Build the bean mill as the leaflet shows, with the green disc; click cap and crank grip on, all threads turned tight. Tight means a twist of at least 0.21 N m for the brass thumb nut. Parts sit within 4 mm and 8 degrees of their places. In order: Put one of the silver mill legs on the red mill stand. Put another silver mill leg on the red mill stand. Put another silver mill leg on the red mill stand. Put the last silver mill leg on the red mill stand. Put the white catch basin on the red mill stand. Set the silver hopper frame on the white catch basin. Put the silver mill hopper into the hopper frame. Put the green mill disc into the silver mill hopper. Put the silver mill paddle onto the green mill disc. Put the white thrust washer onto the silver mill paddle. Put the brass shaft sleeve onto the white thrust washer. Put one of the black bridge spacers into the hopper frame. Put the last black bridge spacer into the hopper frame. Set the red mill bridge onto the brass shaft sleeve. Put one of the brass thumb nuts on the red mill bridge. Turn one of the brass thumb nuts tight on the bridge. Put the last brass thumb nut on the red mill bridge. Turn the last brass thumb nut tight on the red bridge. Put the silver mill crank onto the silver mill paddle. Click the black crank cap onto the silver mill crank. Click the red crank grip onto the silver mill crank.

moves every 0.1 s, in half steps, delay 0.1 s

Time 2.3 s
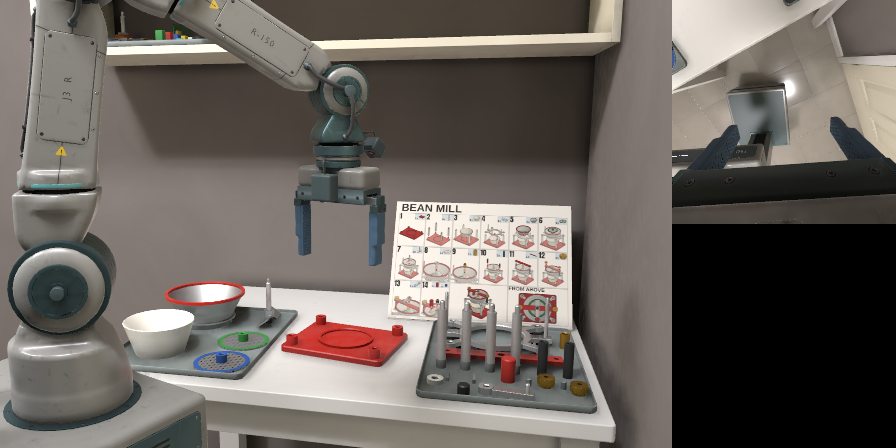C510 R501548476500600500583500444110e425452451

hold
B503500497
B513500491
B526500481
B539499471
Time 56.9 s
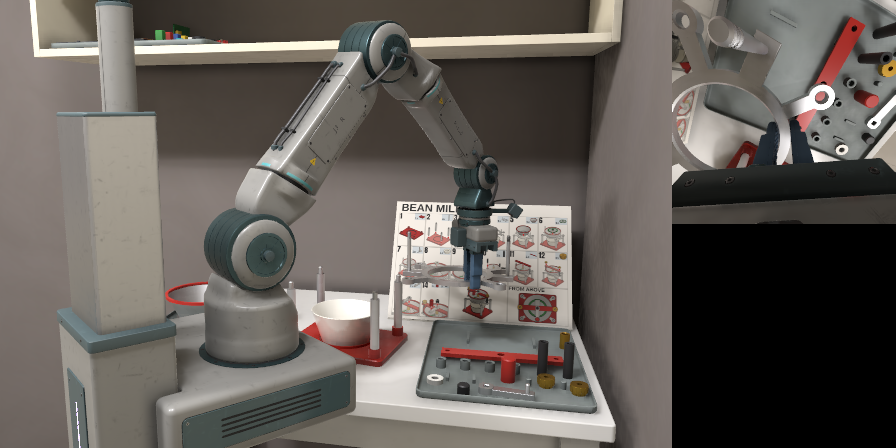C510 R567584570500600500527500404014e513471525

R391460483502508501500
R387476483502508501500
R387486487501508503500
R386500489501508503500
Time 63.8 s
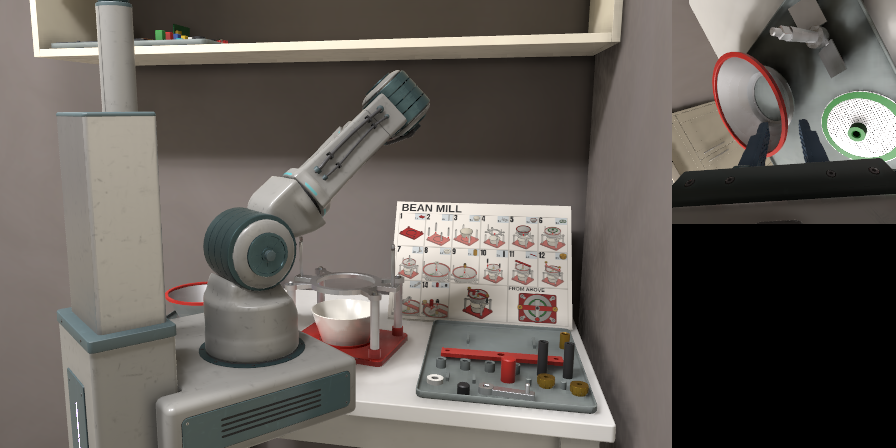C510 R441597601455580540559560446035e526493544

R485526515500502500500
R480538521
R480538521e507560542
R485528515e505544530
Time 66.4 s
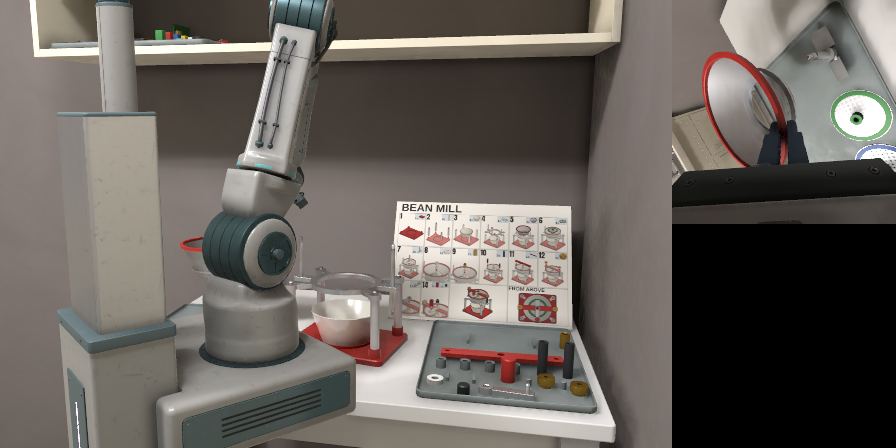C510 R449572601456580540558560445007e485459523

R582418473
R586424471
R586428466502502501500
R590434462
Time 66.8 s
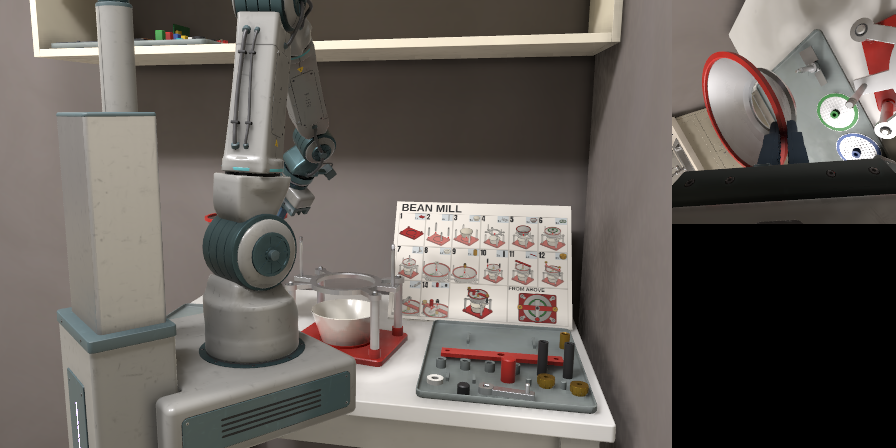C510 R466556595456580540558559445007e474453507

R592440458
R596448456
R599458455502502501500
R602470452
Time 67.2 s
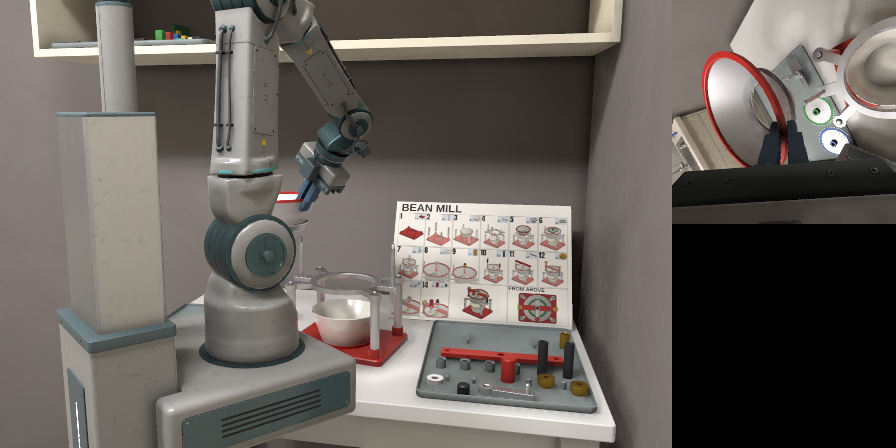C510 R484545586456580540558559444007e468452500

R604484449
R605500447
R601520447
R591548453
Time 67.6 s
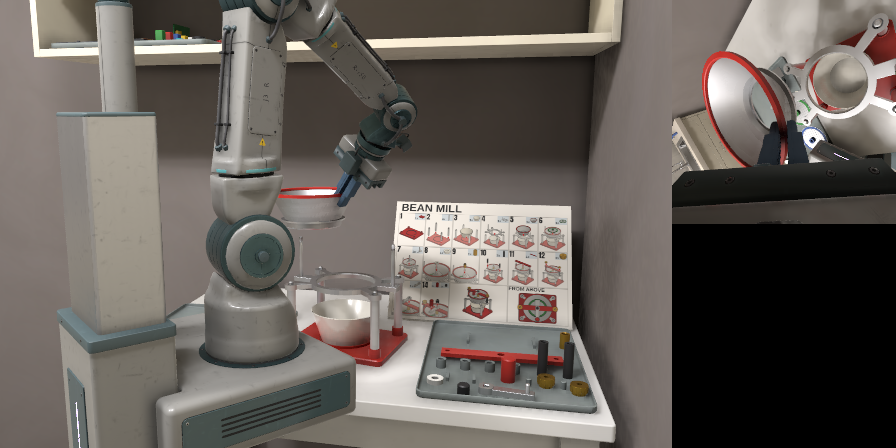C510 R504542576457581540558559444007e471452499

R573572460
R552592471502502501500
R532594478
R516578486
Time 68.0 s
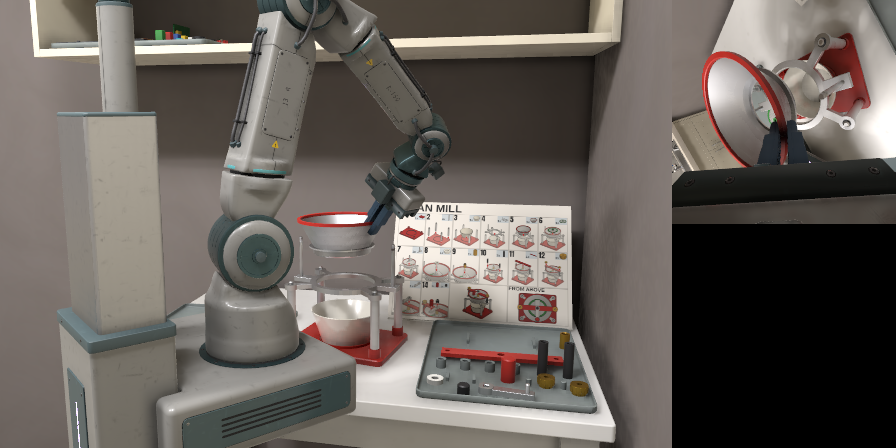C510 R517558568457580541557559444007e485454503

R509552491
R503524495
hold
R500498500
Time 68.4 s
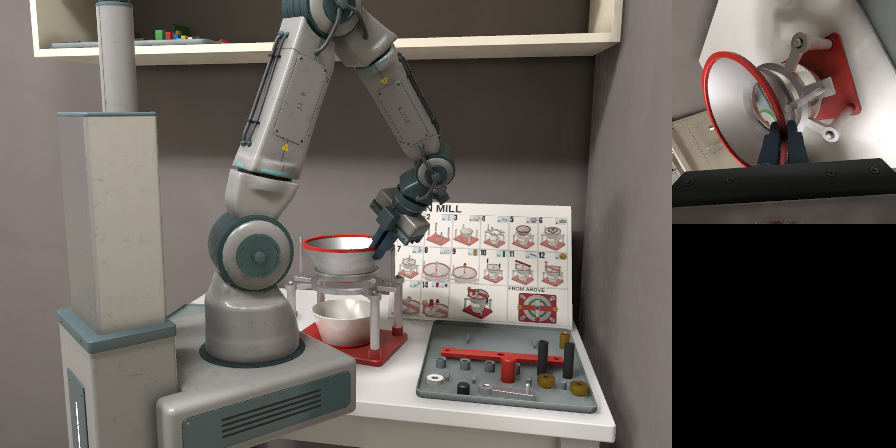C510 R518567566457580541557559444007e494457506

hold
R500498500504500502500
hold
hold
hold
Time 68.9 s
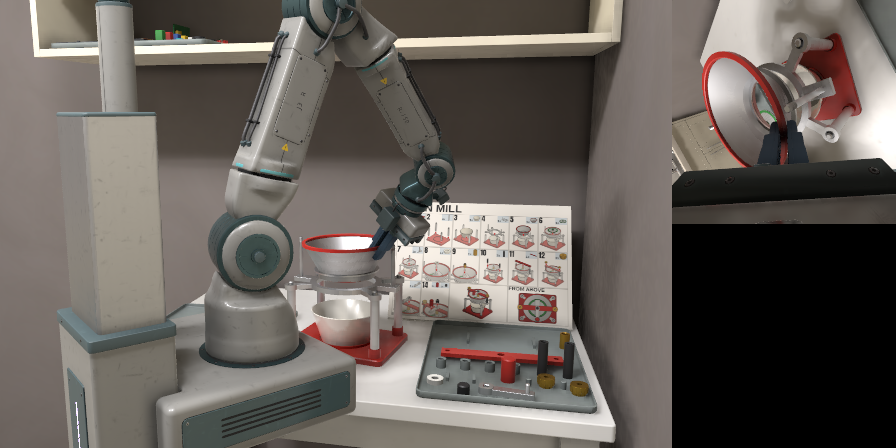C510 R518567566457580542557560444007e494457506

R500500500
R500504500
R498508499503500504500
R498510499
R499510497
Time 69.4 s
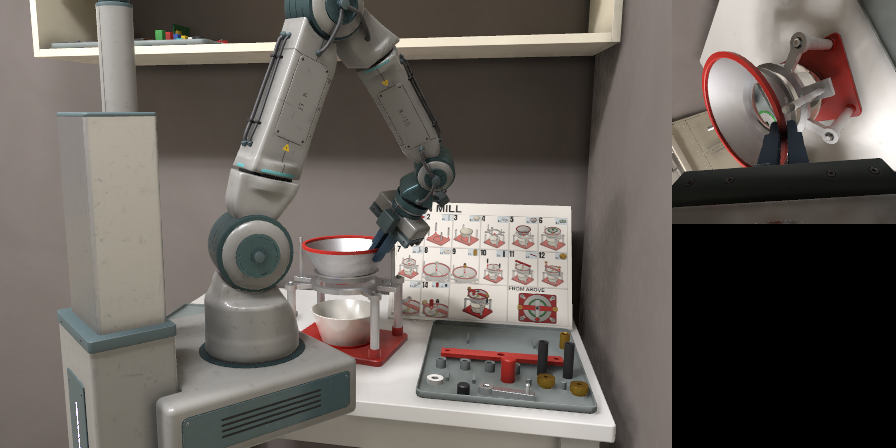C510 R518569566456580542557561444007e495457506

R499510497
R499510497
R498510499503500504500
R500510500
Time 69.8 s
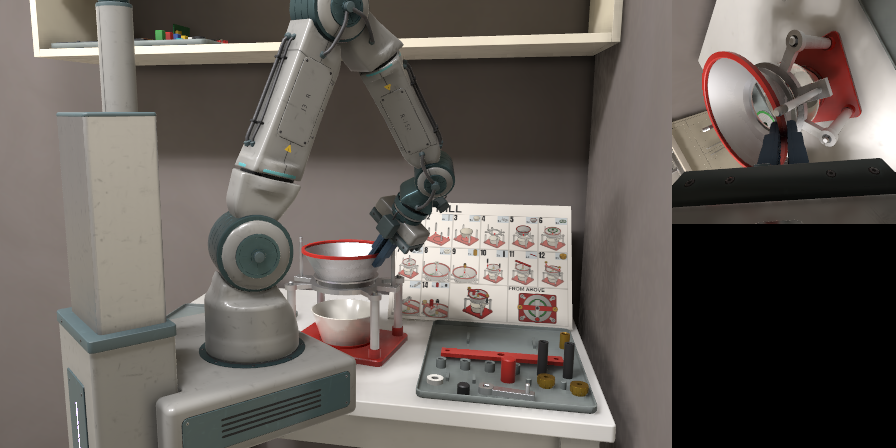C510 R518571566456580542557561444007e497458507

R500510500
R501510498
R500510500
R500506500502500501500
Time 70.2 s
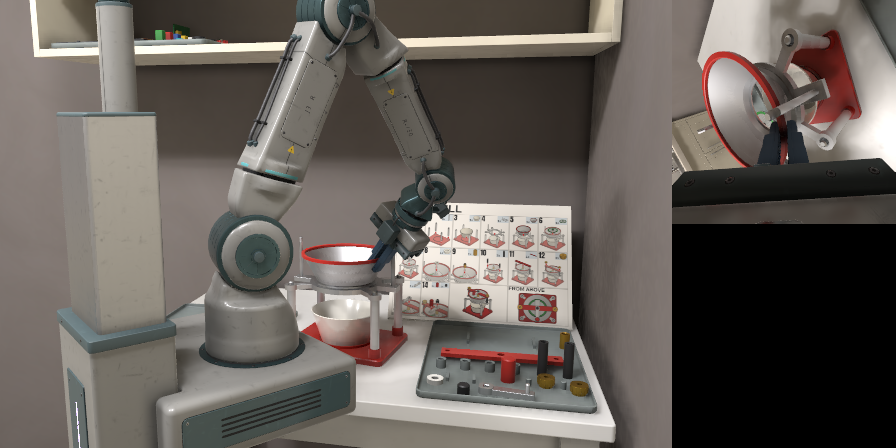C510 R518574566456579542556561445007e499459507

R500498500
hold
hold
hold
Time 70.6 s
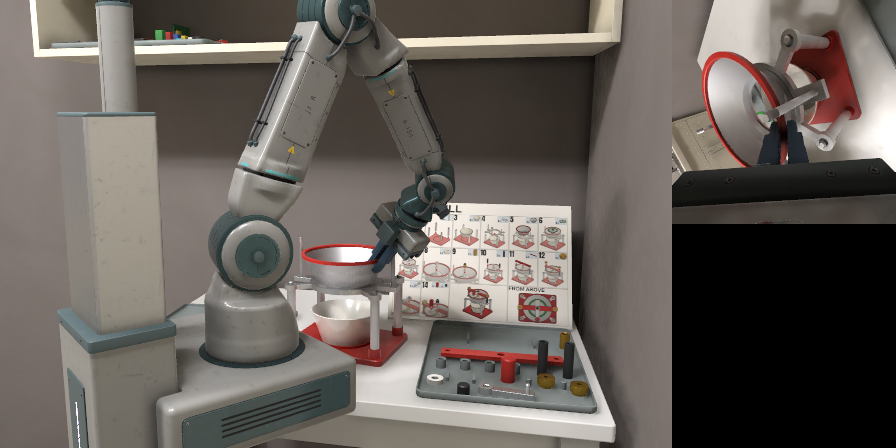C510 R518574566456579543556561445007e499459507

hold
hold
R500500500500500500516
hold
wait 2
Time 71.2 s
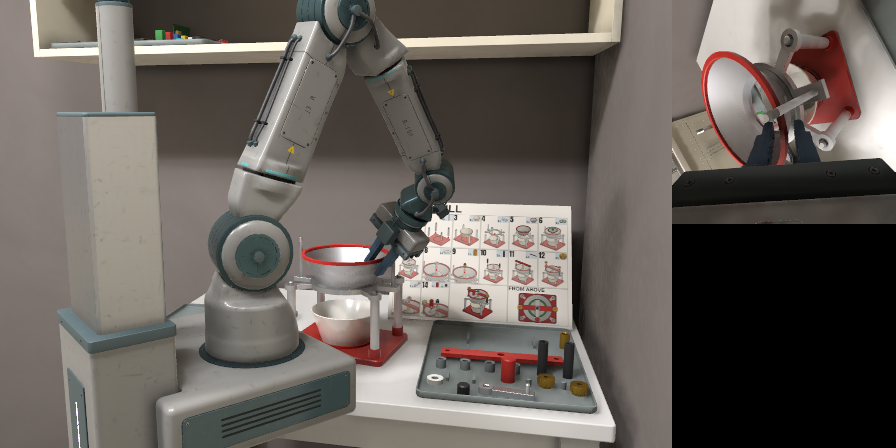C510 R518574566456579542557561445023e499459507

hold
R509484491
R517466482
R503442486497498496500
R473430499495496493504
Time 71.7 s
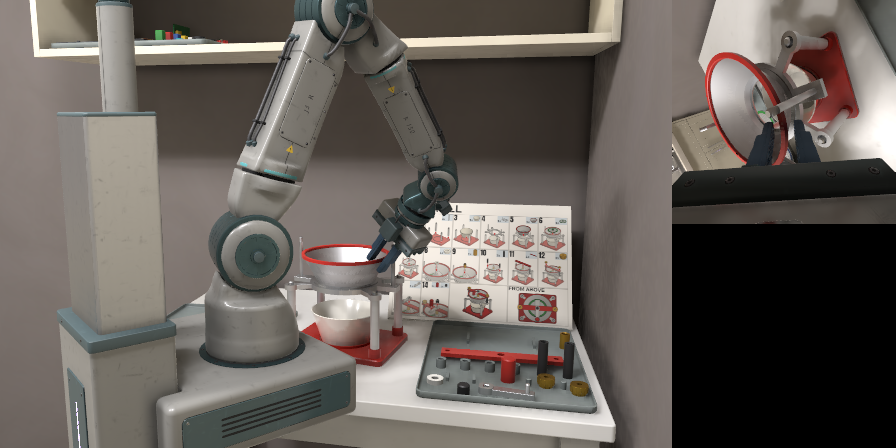C510 R520571565456579543556561445023e498458506

R432444516491492486500
R406472523489488483503
R392494529486486479500
R389498529484486478500
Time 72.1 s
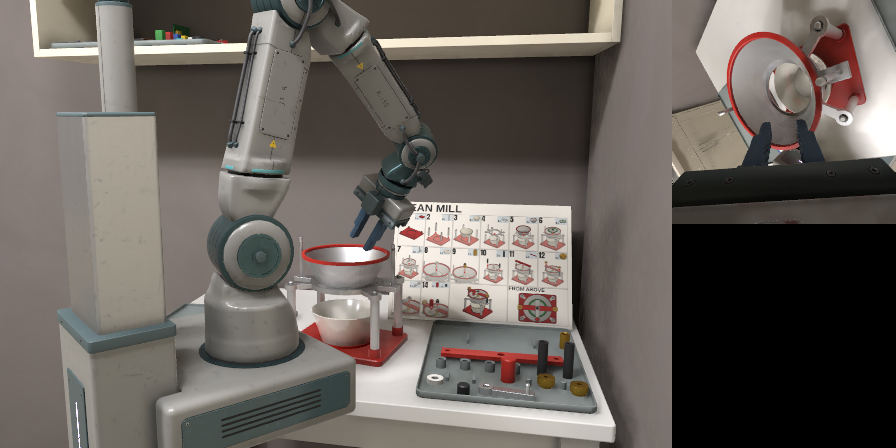C510 R509560566461585536564553445030e481453502

R389500529486486479500
R392500529486486479505
R393510531486486479500
R396522533486486479500
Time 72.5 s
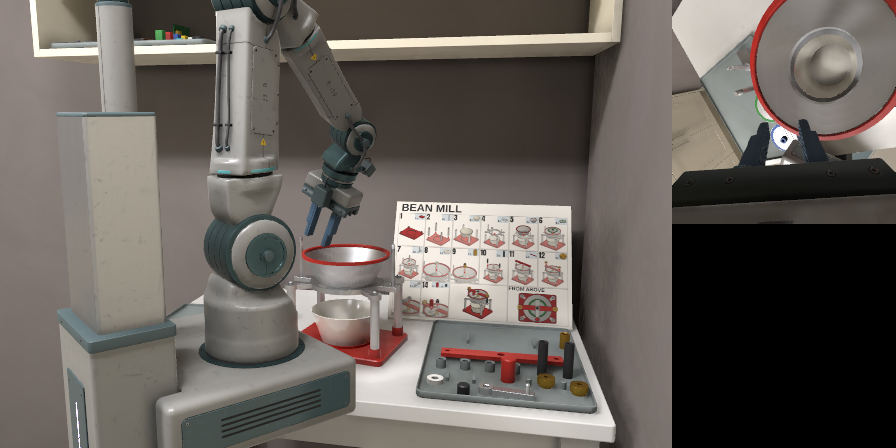C510 R487560572471593524576537447035e467452499

R405544533486486479500
R416562530484486478504
R429582523486486479500
R444596516486488479500
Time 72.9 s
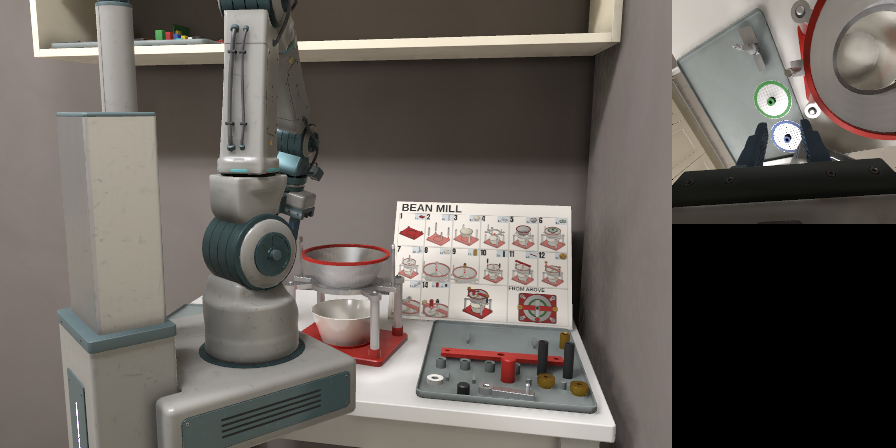C510 R468568579484598512586519452039e470453506

R453606511489490483500
R458606511491490484500
R457606513493492487500
R457604513496496491503
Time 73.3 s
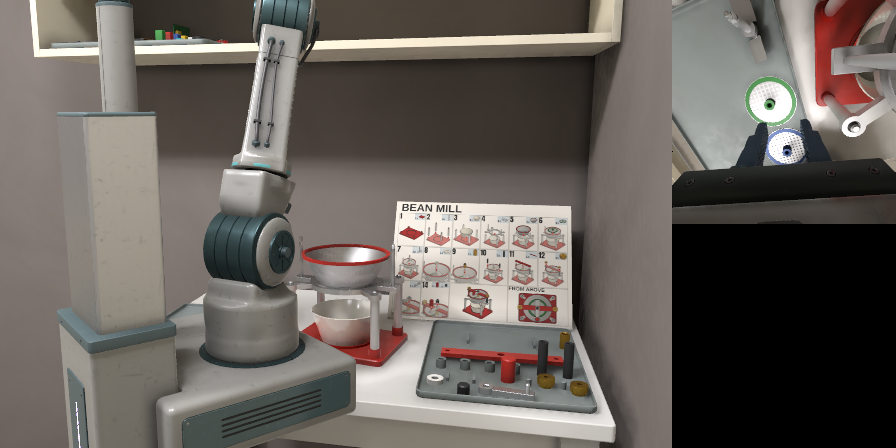C510 R457588582496600502591504458039e478460530

R464588513
R473564508
R486536504
hold
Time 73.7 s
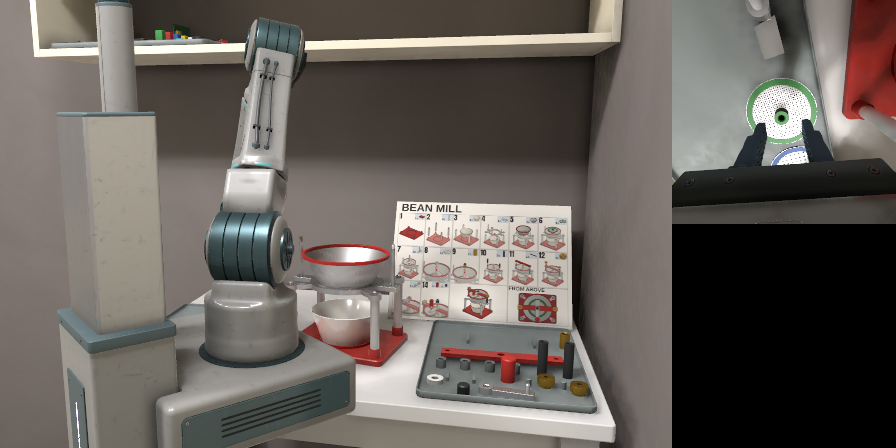C510 R450605584500600500592500460042e471470549

R499502502500500500500
hold
hold
hold
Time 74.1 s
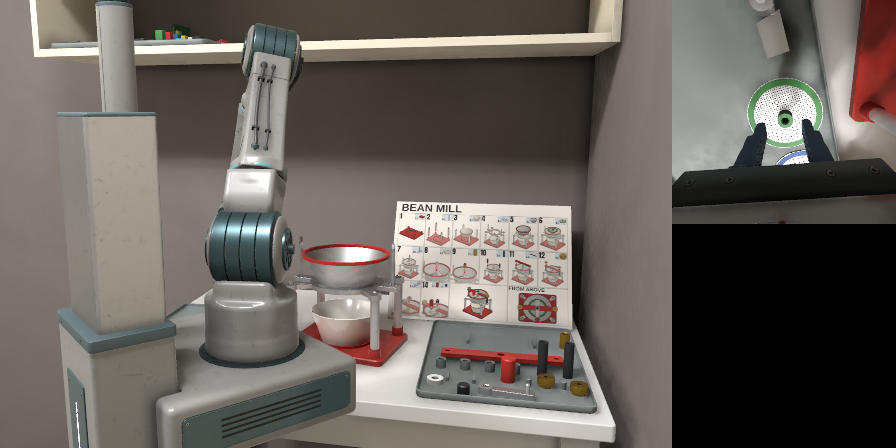C510 R449608585500600500592500460042e470471551

R501518498500498500500
R502536496500496500500
R502546496
R501538498
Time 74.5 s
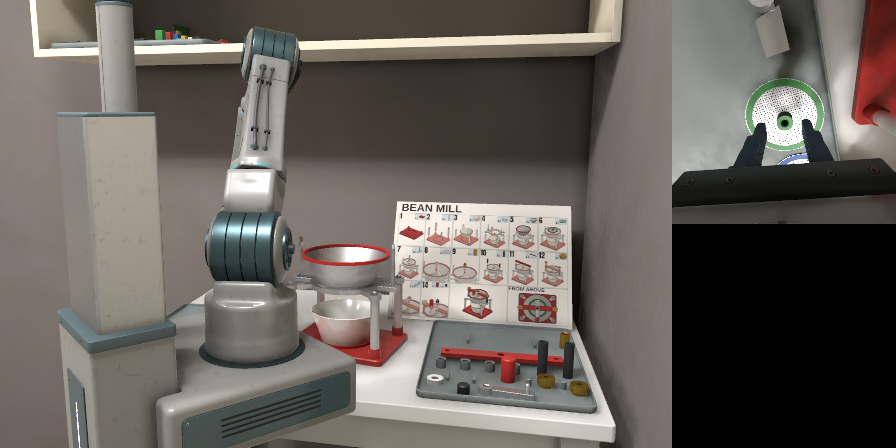C510 R449612584500600500592500461042e469473553

R500522500
hold
R500500500
hold
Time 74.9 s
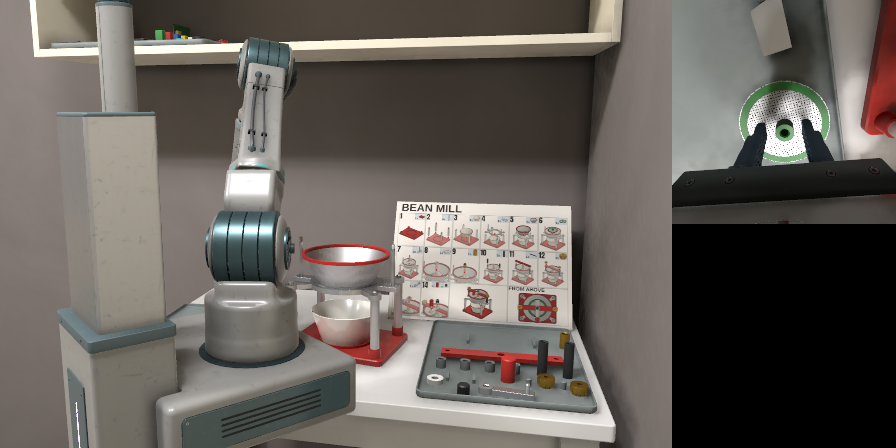C510 R449617584500600500592500462042e467476557

hold
R500500500500500500460
R500500500500500500460
R500500500500500500470
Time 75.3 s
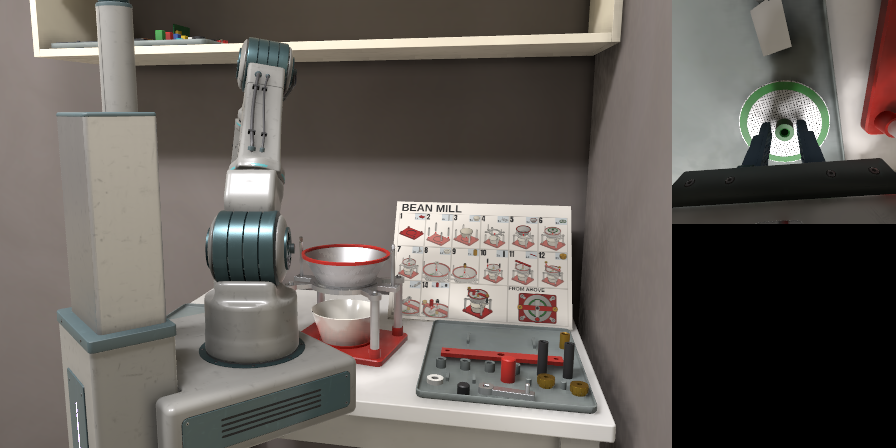C510 R449617584500600500592500462021e467476557

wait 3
R500476500
R501448498
R501416498
R501398498
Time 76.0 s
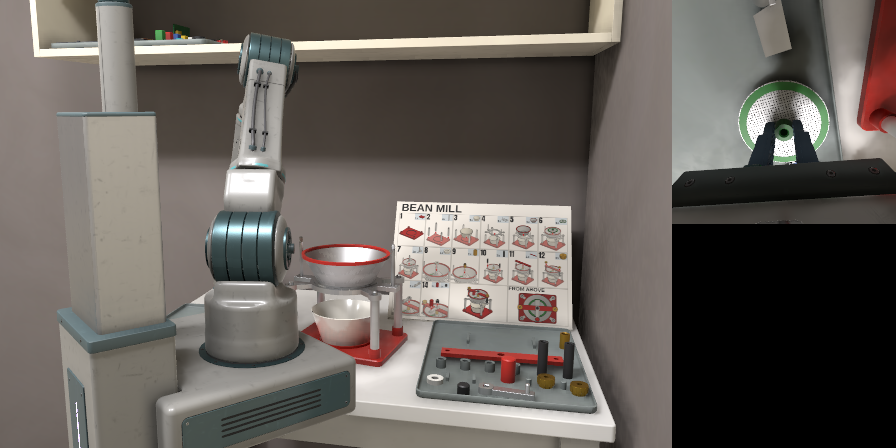C510 R449612584500600500592500462020e468473553

R504386497
R509384496
R522388489
R534394482
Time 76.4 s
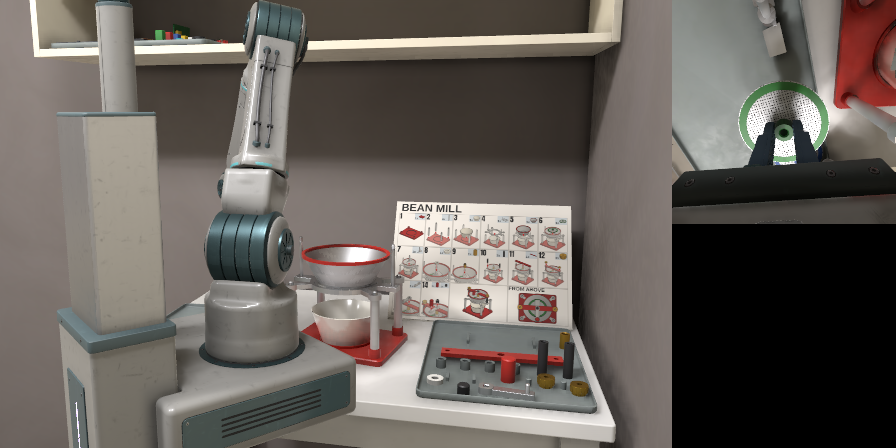C510 R450591584500600500592500462020e473462536

R550402474
R563410468
R573418464
R580424465500502500500
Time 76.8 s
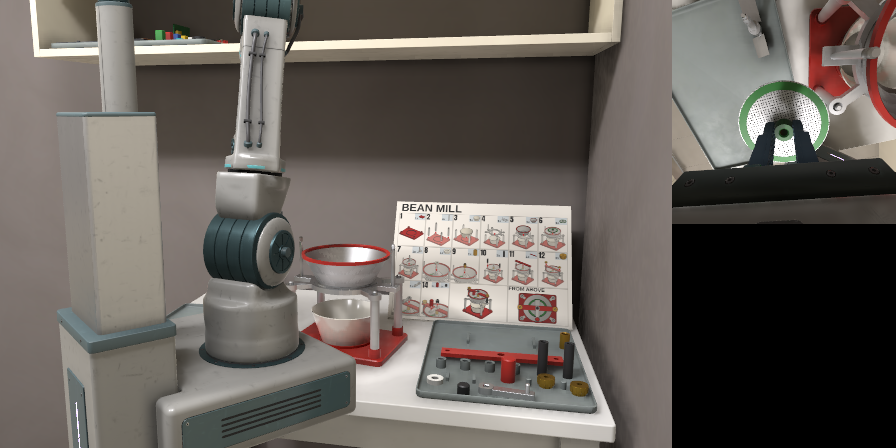C510 R459571579500600500592500462020e471454514

R589436473
R601450486
R610474502
R612496514
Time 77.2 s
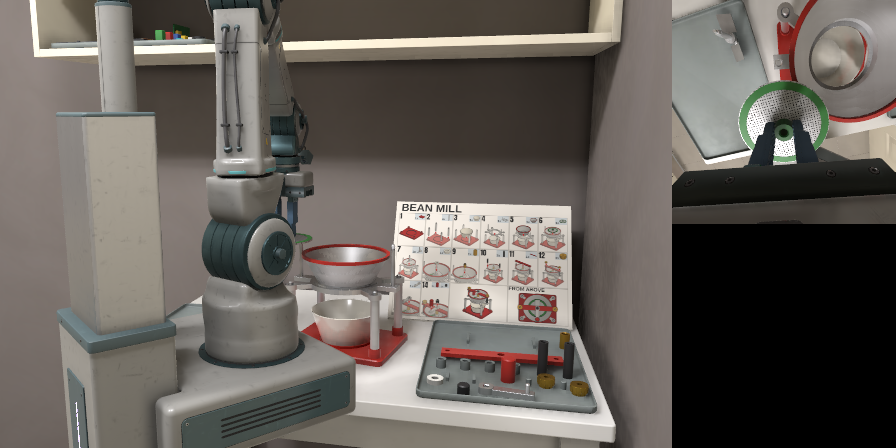C510 R476558574500600500592500461020e465452500

R606528522
R596552524
R575578522
R554590517
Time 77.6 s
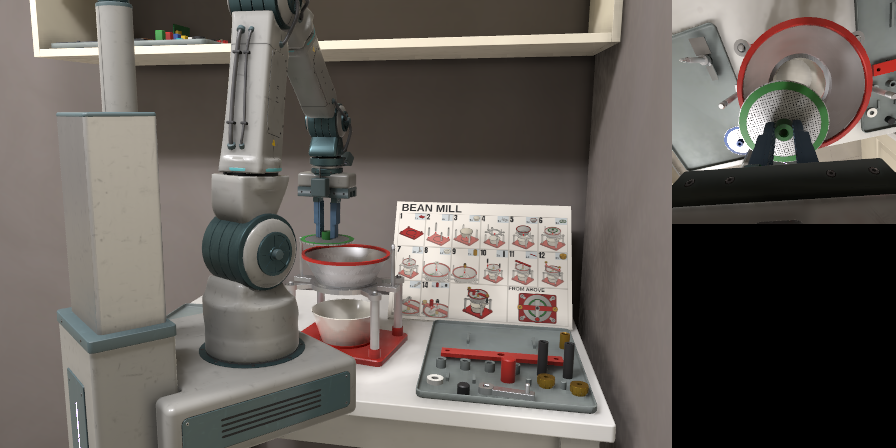C510 R497561577500600500592500461020e474453508

R528584511
R510564507
R499536502
R497514501500502500500
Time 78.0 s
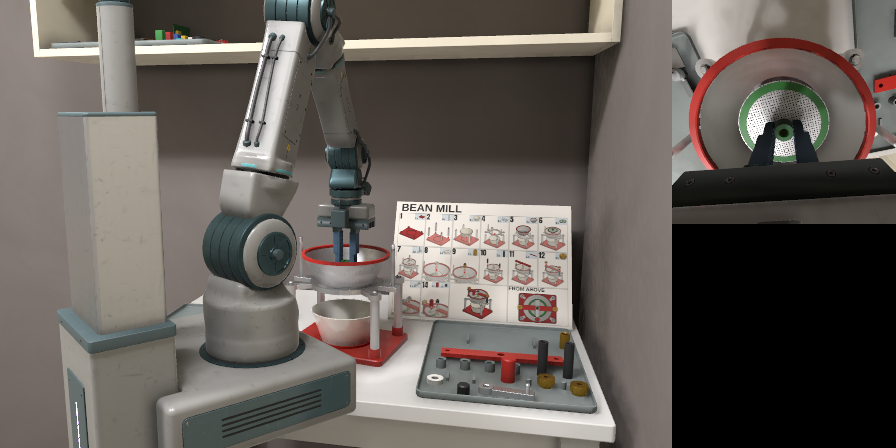C510 R505577579500600500592500461020e486457519

hold
hold
hold
hold
hold
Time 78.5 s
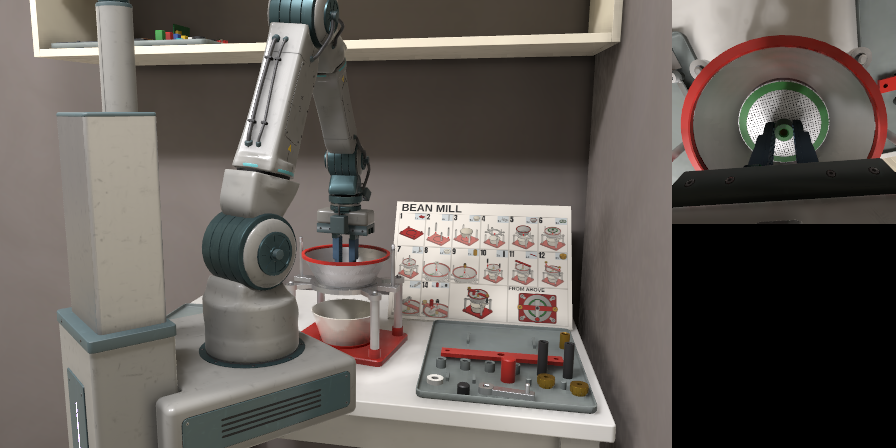C510 R505579580500600500592500460020e486458520

R500502500
R502506501
R502510501
R502512501
R500512500501500498500
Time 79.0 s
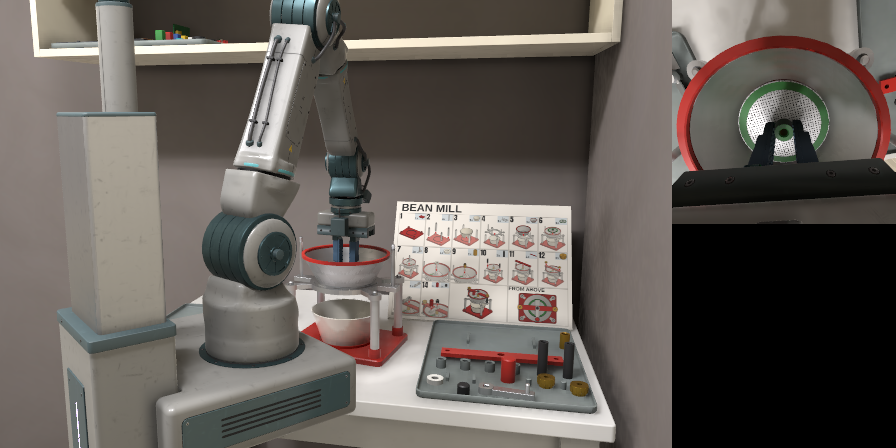C510 R505581580500600500592500460020e487458521

R500512500
R500510500
R500512500
R500512500
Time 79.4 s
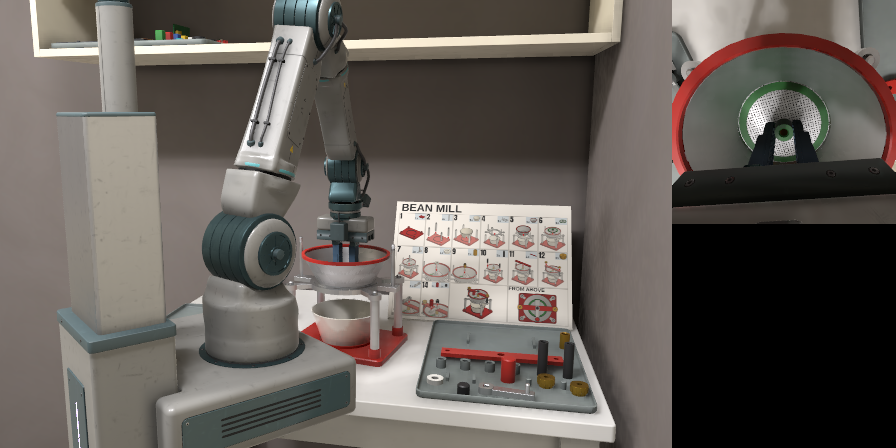C510 R505583580501600500592500460020e488459522

R500512500
R500510500
R500508500
R500500500
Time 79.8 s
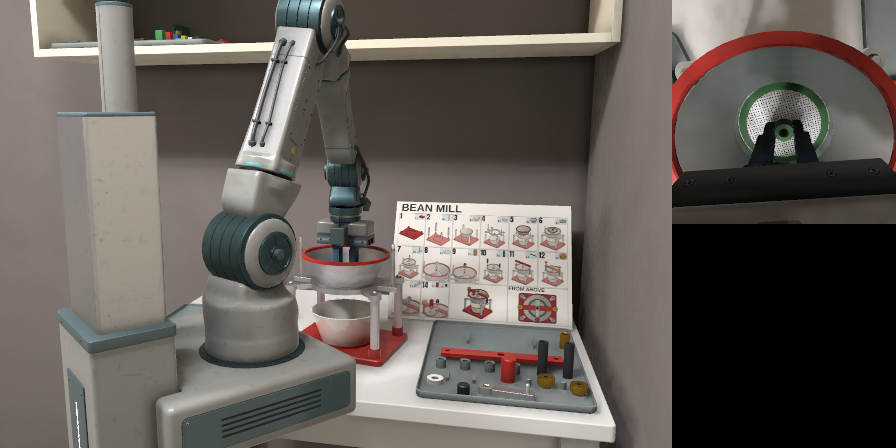C510 R505585580500600500592500460020e489460524

hold
hold
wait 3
R500500500500500500512
hold
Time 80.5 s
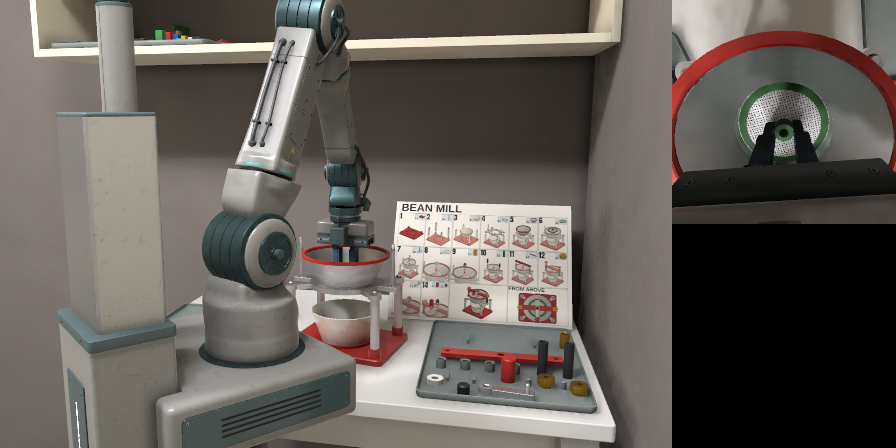C510 R505585580500600500592500460020e489460524

hold
R500486500
R500464500
R494434508
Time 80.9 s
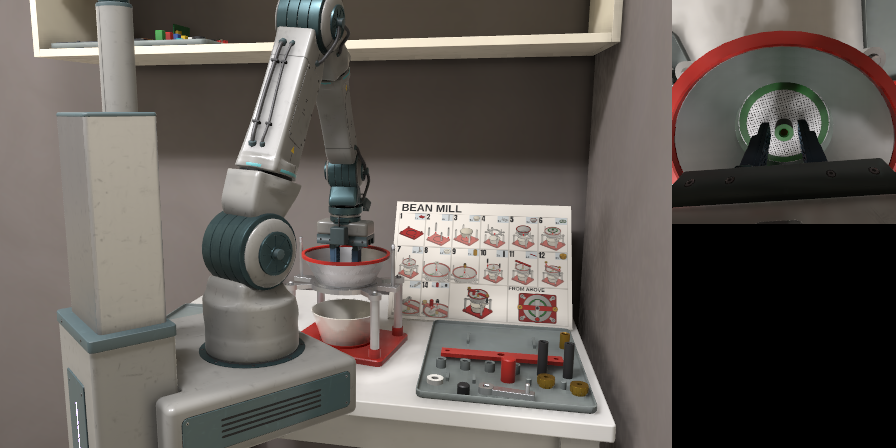C510 R505584580500600500592500460032e489459523

R483414518500498500500
R465416540500494500500
R447436560500492500500
R434462578499492502500
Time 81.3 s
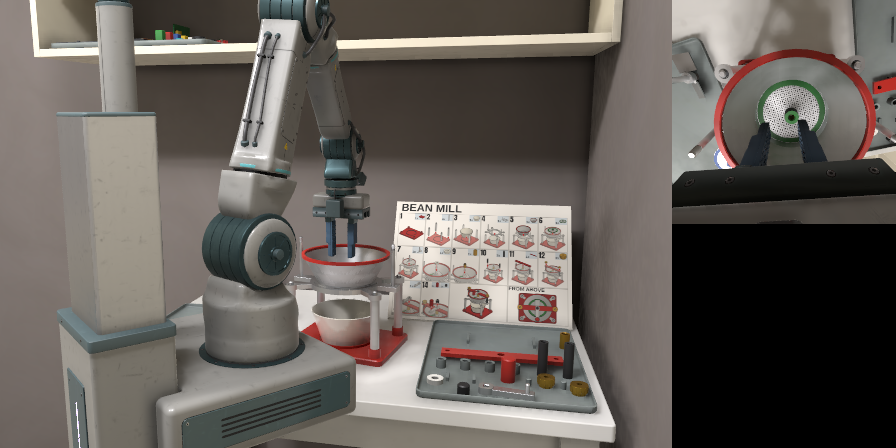C510 R502569584501600500592499462032e482456517

R427480586499490502500
R425502582500490500500
R421524576500488500500
R421546564500488500500
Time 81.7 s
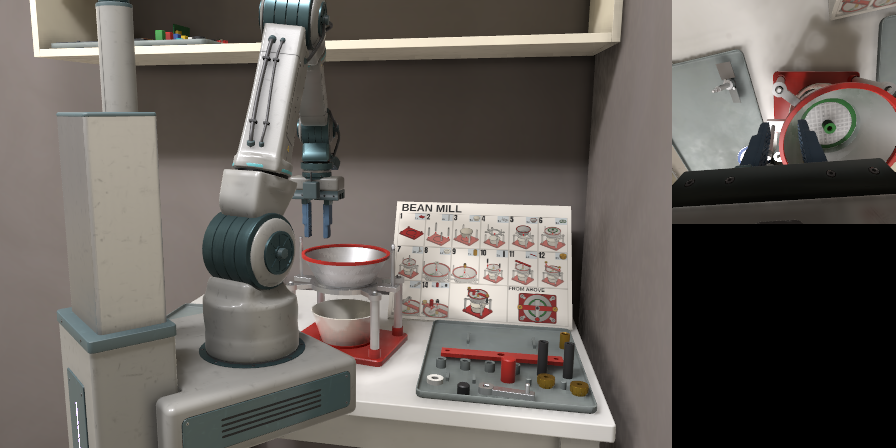C510 R488564600500600500595500468032e482459525

R422562553502490501500
R422572540502490501500
R422576531502492501500
R430570526500494500500
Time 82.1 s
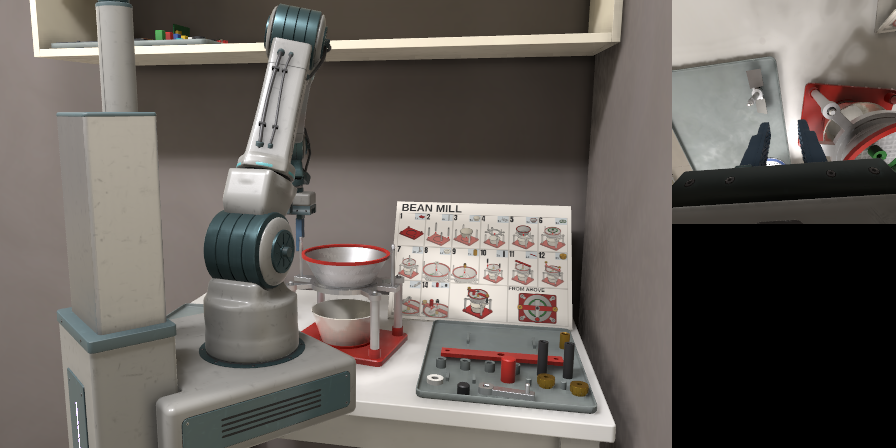C510 R472576611500600500597500475032e482466540

R445558523500496500500
R466538516
R486518509
R497504501502500501500
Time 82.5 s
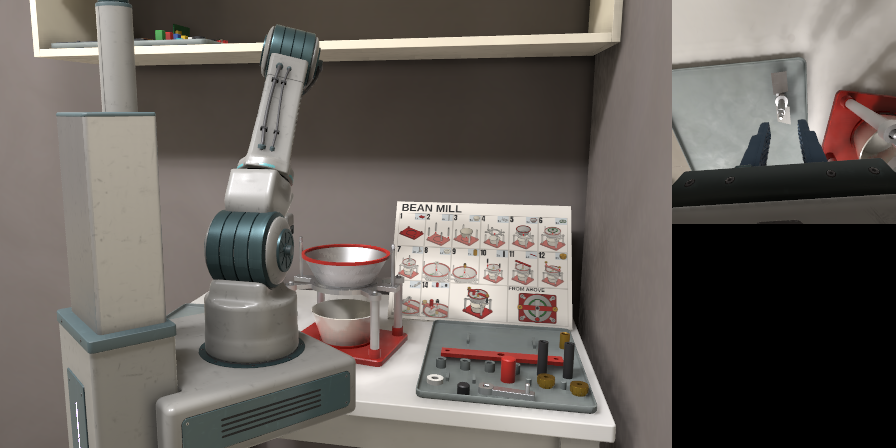C510 R461588616500600499598499478032e479472551

hold
hold
hold
R502520501
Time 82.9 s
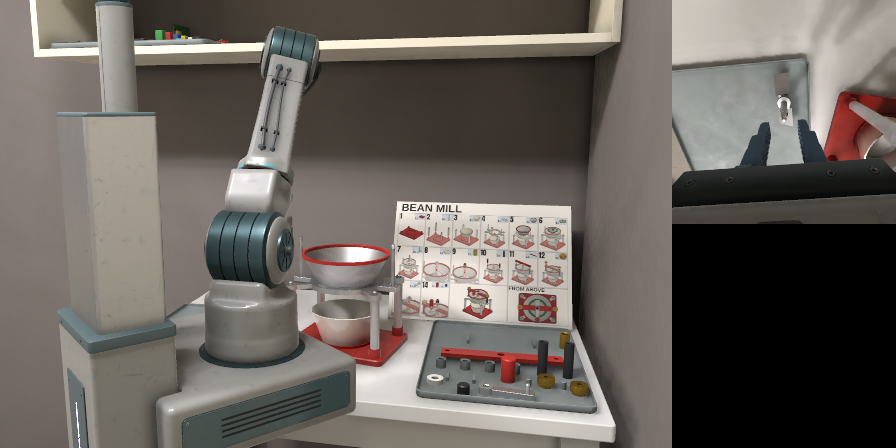C510 R460588616500600500598500478032e478472551

R503542504
R503560504
R501560503
R500554500
